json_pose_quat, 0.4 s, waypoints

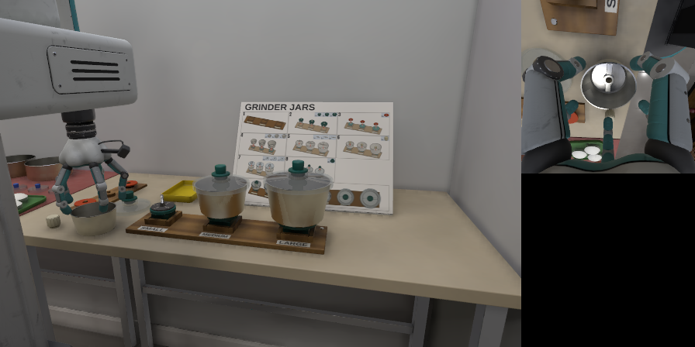R 392 197 77, 0 0 -100, -64 77 0, 110, tips 0 -63 146, 60 -20 147, 37 51 147, -37 51 146, -60 -19 147. Base. Camera -237 -368 346, 93 23 -27, 24 -97 -1
{"arm": {"position": [0.392, 0.197, 0.077], "rotation": [0.000, -0.340, 0.940, -0.002], "gripper": 0.110, "thumb": [0.000, -0.063, 0.146], "index": [0.060, -0.020, 0.147], "middle": [0.037, 0.051, 0.147], "ring": [-0.037, 0.051, 0.146], "little": [-0.060, -0.019, 0.147]}, "base": [0.000, 0.000, 0.000]}

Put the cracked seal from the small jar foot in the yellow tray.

{"arm": {"position": [0.394, 0.191, 0.102], "rotation": [-0.001, -0.290, 0.957, -0.003], "gripper": 0.092, "thumb": [0.000, -0.052, 0.146], "index": [0.050, -0.016, 0.147], "middle": [0.031, 0.042, 0.147], "ring": [-0.031, 0.042, 0.146], "little": [-0.050, -0.016, 0.147]}}
